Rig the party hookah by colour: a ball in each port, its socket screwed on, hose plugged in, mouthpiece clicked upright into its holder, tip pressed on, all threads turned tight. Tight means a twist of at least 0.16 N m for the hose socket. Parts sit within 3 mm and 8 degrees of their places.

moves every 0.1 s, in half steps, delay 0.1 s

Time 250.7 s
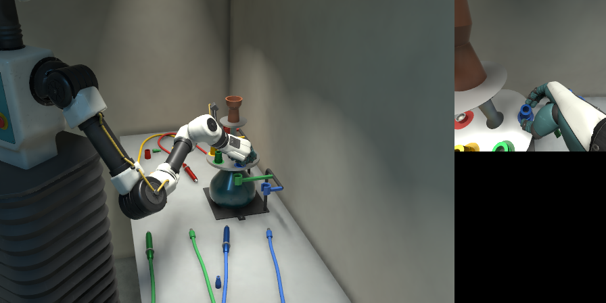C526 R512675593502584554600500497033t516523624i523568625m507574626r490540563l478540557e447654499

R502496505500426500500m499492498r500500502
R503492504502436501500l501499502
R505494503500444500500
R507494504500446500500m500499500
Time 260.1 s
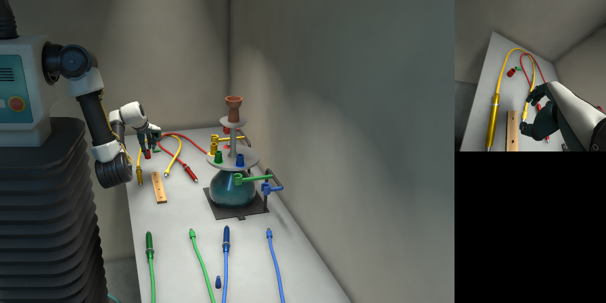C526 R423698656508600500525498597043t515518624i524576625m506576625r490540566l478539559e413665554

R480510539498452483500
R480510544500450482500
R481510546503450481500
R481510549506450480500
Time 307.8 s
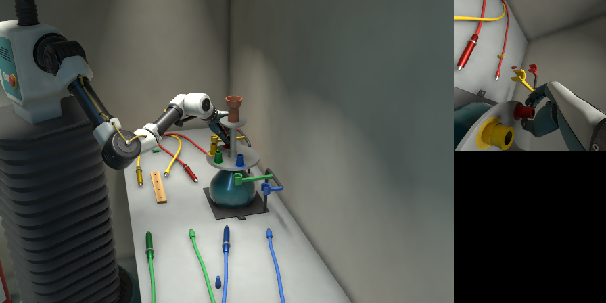C526 R501675631554584495509500600027t515526624i524568626m506567625r490540565l478539559e421647553

hold
R500496500500504500500t500505500i500494500m500496500
R499496502500510500500l501500500
R500498504500518500500i500494499m500496500
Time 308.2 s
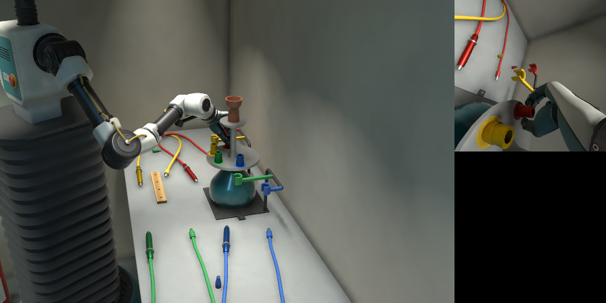C526 R502675630554584495510500600025t515527624i524567626m506567625r490540566l478539559e421647553

R500498504498528499500t500499500i500497499m501500500
R502498505498550499500t501509497i499494498m500497498r500500499l500500499
R503498508498570499500t502519494i498490497m500492497r500500497l500500497
R504498509500584500500t503525491i497485495m499489495
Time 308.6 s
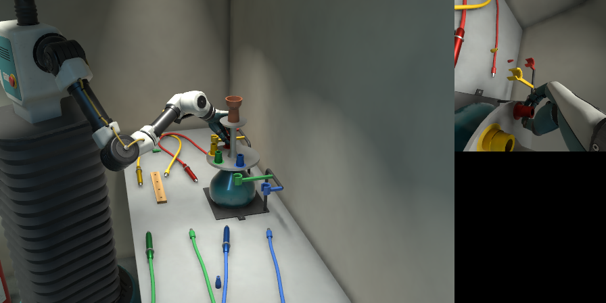C526 R502675631552584483532500595020t515529624i524564626m507565625r490540566l479539559e416656564

R505498507498592499500m499490496r500500497
R508498506498594499500r500500497l501501498
R508498506498598499500l501501498
R510498503496602498500r500500497l501501498
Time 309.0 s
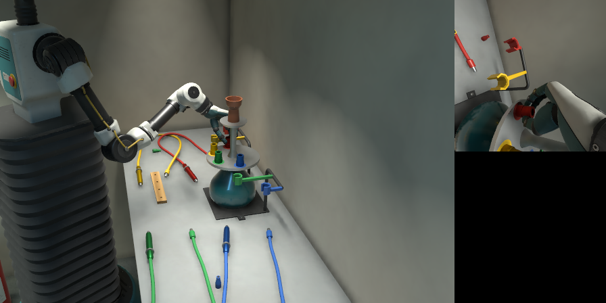C526 R502675631530585456582500557017t515531624i523563625m506562624r490540562l479539556e410664595

R511498501496604500500t503524491r500500497l500500498
R512498499497600501500
R511498497498596499500m500492497r500501497l500500498
R507498495498588499500
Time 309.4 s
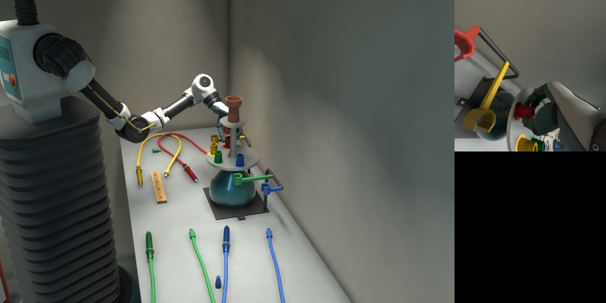C526 R503675631492584446599501487017t514530624i523562625m506562624r490540559l479540553e419655618

R505496494498578499500
R505496494500568500500r499501499l500501499
R503496495500544500500
R500496496500518500500
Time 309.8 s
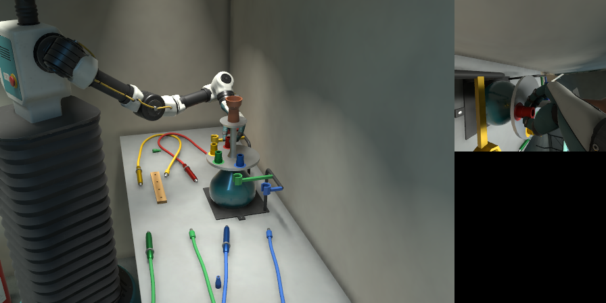C526 R503675631464584459576500435017t512530624i523562625m506562624r490541557l479541552e431638628

Rt507526491i499489497r500502499l500501499
hold
Rt506521493i499491497m500493497
R496498498500498500500t502508498i499497499m500497499r500499500
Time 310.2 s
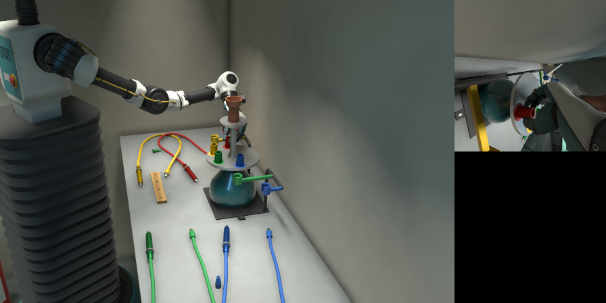C526 R503675631462584461571500429017t512530624i524561625m506562624r490543556l478542551e433635630

R496498498500492500500t500499500i499501500m500501500l500499501
R496496500502480501500t500498500i499504500m500503500
R495496502501468503500t500497499i499505500m500505500
R492498503500448500500i500504500
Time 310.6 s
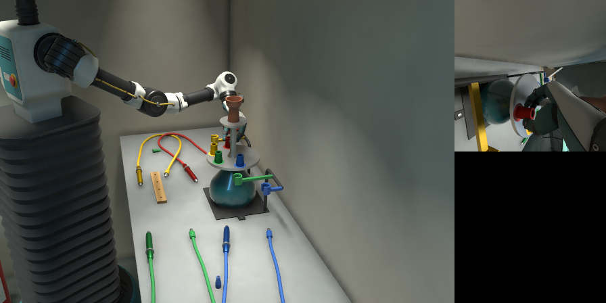C526 R503675631464584459576500434021t512527625i523562625m506563624r490542556l478541551e432638628

R489496503500430500500i500501500m500501500
R487496503500416500500
R487496503500408500500t501500500i500500501m500500501r500499502l501500501
R487498500500402500500t502500501i500501501m500501501r500499506
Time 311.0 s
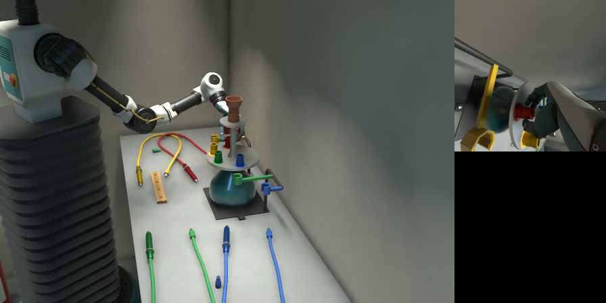C526 R503675631487584447597501476026t512525623i523566625m506566624r490542556l478541551e421653620

R488496498500400500500i500502501m500502501r500499506l501498505
R488496496501398498500t502501501i500501500
R491496495501398498500r500500502l500499503
R492496494500400500500r500500502l500500503
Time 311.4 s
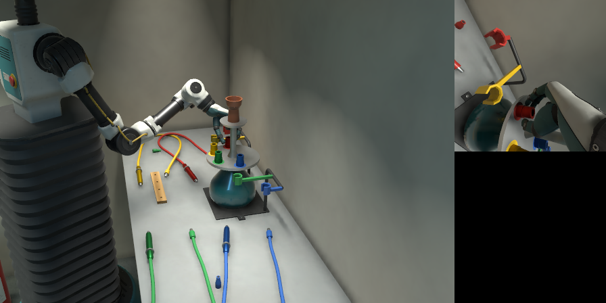C526 R502675631525584451589500546027t514525624i523567626m506567625r490540562l479539556e410664601

R492496494502404501500t501500500r500500502l500500502
R492496494502412501500r500500502
R494496495501422503500r500500502l500500502
R496496495501436503500
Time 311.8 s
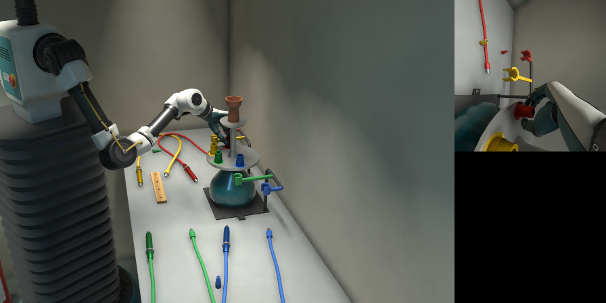C526 R502675631551583478539500592027t515526625i523567626m506568625r490540564l478539558e414659568

R499496497501462503500l501500501
hold
hold
hold
